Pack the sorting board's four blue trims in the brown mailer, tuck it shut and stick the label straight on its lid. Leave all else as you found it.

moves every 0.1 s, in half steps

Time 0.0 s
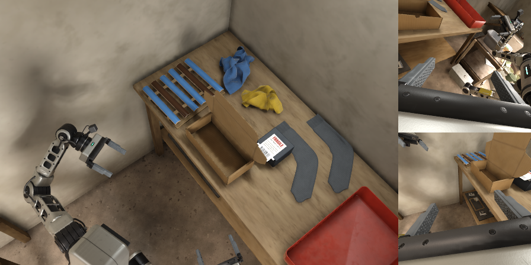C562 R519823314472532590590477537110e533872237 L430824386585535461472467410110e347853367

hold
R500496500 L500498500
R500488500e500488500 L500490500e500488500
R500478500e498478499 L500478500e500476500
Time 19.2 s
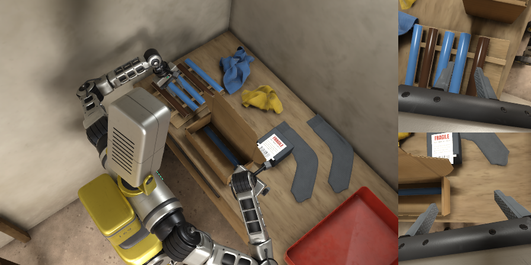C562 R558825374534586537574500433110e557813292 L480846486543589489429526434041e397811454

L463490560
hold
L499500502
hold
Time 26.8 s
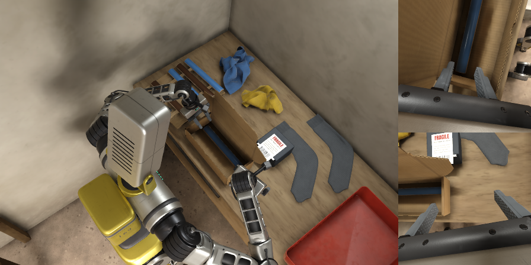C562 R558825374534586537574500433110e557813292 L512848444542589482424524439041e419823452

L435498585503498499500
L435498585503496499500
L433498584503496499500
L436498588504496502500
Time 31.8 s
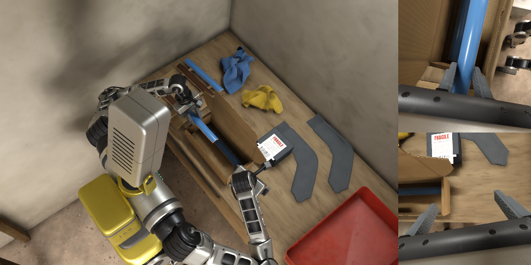C562 R558825374534586537574500433110e557813292 L503846446535591478423515438032e416820454

L560500403494504503500
L559500405494504503500
L559500405494502503500e583526470
L553498411496502503500e580522466
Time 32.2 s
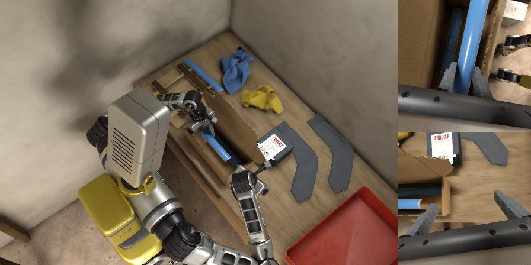C562 R558825374534586537574500433110e557813292 L517846423532591473421509439032e433826449

L533498443
L512500482
L500500500498500499500
L499500502
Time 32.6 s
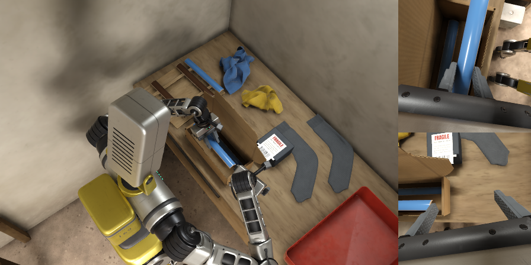C562 R558825374534586537574500433110e557813292 L520846419531591473421509439032e440827447

L500506500
L504542502
L504580505
L506598506
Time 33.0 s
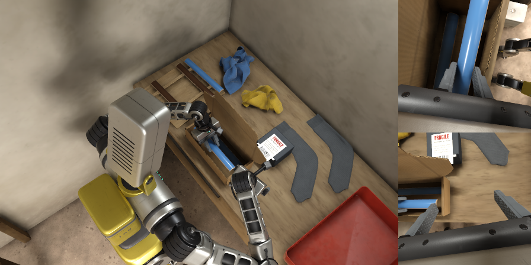C562 R558825374534586537574500433110e557813292 L521857419531591472421509439032e437830445

L506594506500500500500
L505570503
L502542501
L499516502
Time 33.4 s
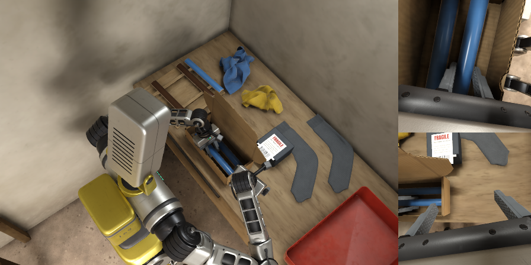C562 R558825374534586537574500433110e557813292 L522870420531591472421509439032e434833442

L499504502
hold
hold
L500500500500500500510
L500500500500500500509
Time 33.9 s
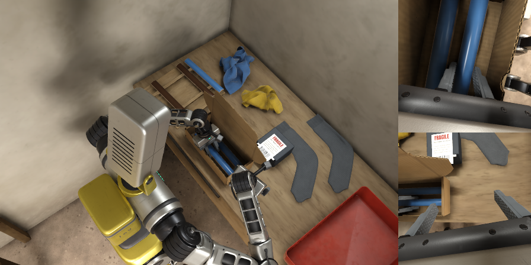C562 R558825374534586537574500433110e557813292 L522871420531591473421508439033e434833442

hold
hold
L492478507e495498502
L481438519
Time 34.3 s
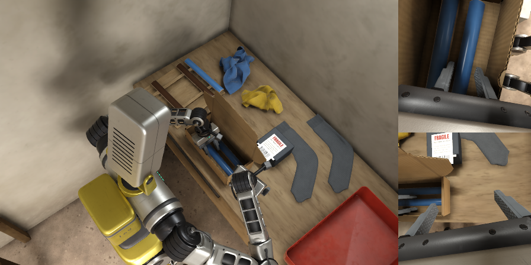C562 R558825374534586537574500433110e557813292 L521867421531591473421508439041e434833442

L469410531
L464404537
L458424552505498503500
L452456576513496505500
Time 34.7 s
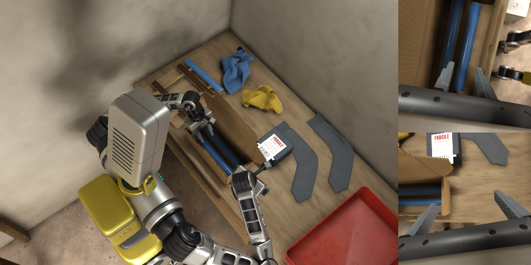C562 R558825374534586537574500433110e557813292 L512849431530592476422510439041e430826450

L446482594519494508500e455470528
L445496600520492509500
L447500601520492509500
L446500603522492510500
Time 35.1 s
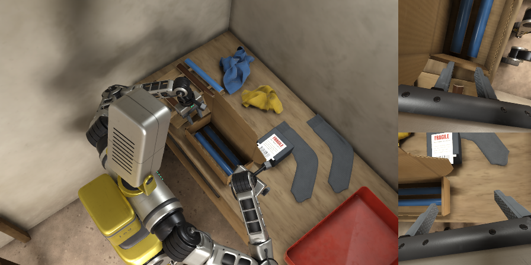C562 R558825374534586537574500433110e557813292 L500848452525596491424514436041e419819455

L444500602522492510500
L444498602521492507500
L444498602521492507500
L444498602522492510500
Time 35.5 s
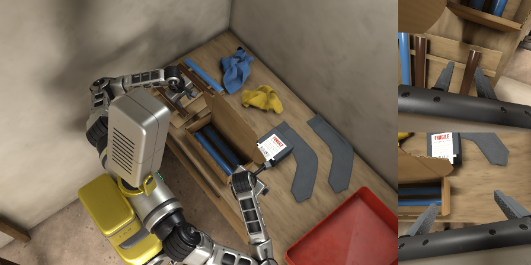C562 R558825374534586537574500433110e557813292 L488848474519598508427520434041e409810458

L452496604520492509500e477478505
L466494609521492507500
L493494605519494508500
L528492599515496506500
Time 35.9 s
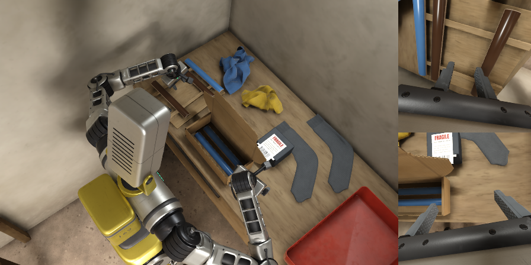C562 R557825374534586537574500433110e557813292 L483847496513597522429525434041e408807460

L560492585510496503500
L582490572
L593490560
L598490554
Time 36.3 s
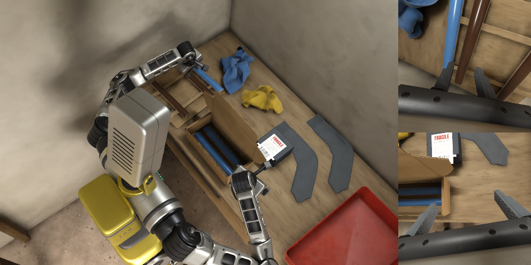C562 R558825374534586537574500433110e557813292 L499845512511596525430525433041e429806462

L578492540
L542494519
hold
hold
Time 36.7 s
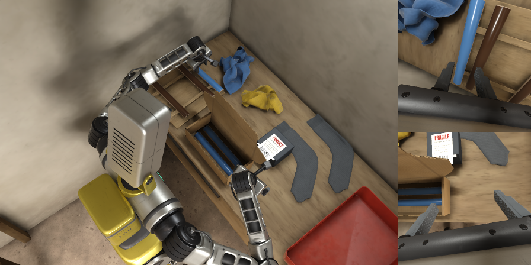C562 R558825374534586537574500433110e557813292 L507844516511596525430526434041e442803462

hold
hold
L506540510
L512580520
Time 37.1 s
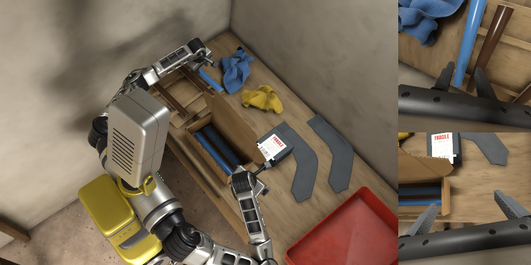C562 R558825373534586537574500433110e557813292 L507847517512596525430526434041e443803461

L514600524
L513590523
L508568518
L507542513
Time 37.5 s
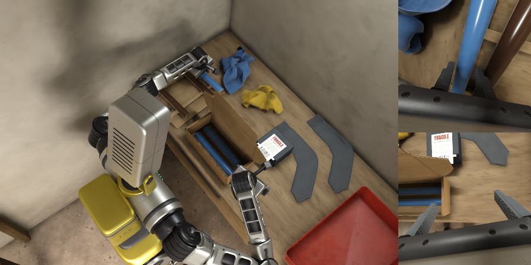C562 R558825374534586537574500433110e557813292 L510866521512596525430526434041e452805458

L504520505
hold
L500500500
hold
L500500500500500500460
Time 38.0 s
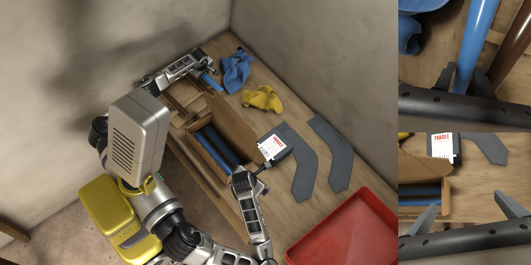C562 R558825374534586537574500433110e557813292 L510868522512596525430526434041e454805457

hold
hold
hold
L497496501
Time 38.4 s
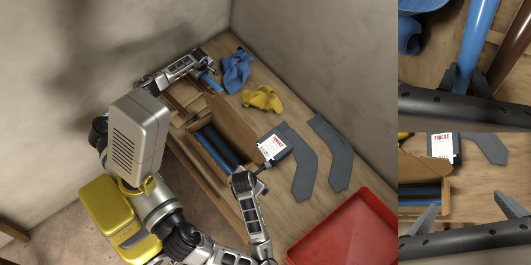C562 R558825374534586537574500433110e557813292 L510868522512596525430526434032e454805457

L487474502
L474452502
L454448488e424518518
L437458470
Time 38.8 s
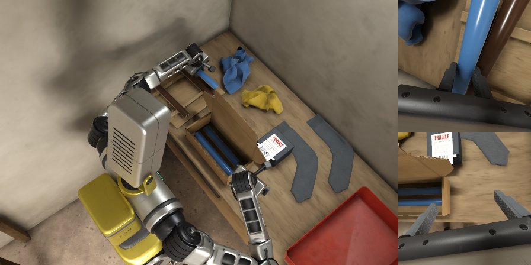C562 R558825374534586537574500433110e557813292 L505860521512596525430526434032e444806460

L424466456
L417472448
L416474441
L420474438
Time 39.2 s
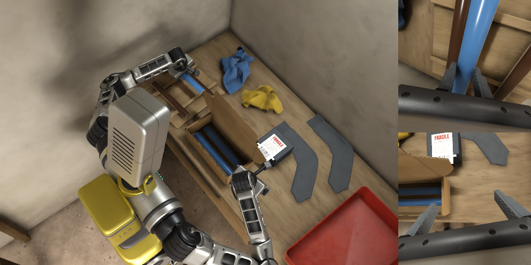C562 R558825374534586537574500433110e557813292 L486853509512596526430527434032e419809461

L431470430
L442466423
L472470414496502503500
L507480408e494508494
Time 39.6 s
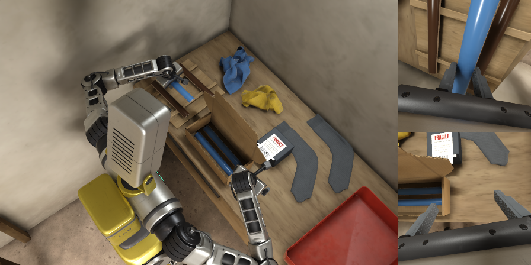C562 R557825373534586537574500433110e557813292 L477846492511596525429525435032e402803460

L539492407494502503500e533530498
L557498413494502503500
L565500415495504504500
L567502416495504504500
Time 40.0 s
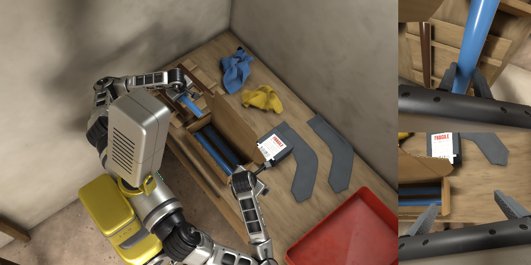C562 R558825374534586537574500433110e557813292 L489846473509597521427521435032e412810459

L567502416494504503500e575508505
L566502417494504503500e572486510
L564500416494504503500e574476511
L564500416494504503500e579476506
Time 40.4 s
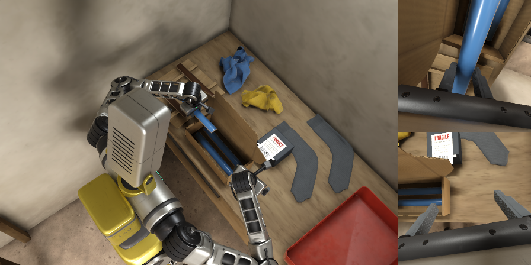C562 R558825374534586537574500433110e557813292 L501846457507598518425517436032e429809461

L564502416495504502500e581480498
L564502416495504502500e584480491
L564500416495504504500e588478484
L564500416495504504500e589480475
